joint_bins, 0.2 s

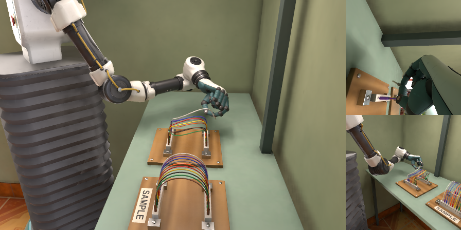R joints 17 16 75 -51 -96 39, 382 -511 80, -57 -49 -66, 50 -85 20, 0, tips 18 37 106, 19 51 108, 6 44 63, -11 43 56, -22 42 51. Torso joints 366. Base. Camera -227 -1154 513, 51 74 -44, 82 -57 -1

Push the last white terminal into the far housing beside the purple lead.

122 125 129 118 134 107 0 128 128 128 128 128 128 128 128 128 128 128 128 128 128 128 128 128 128 128
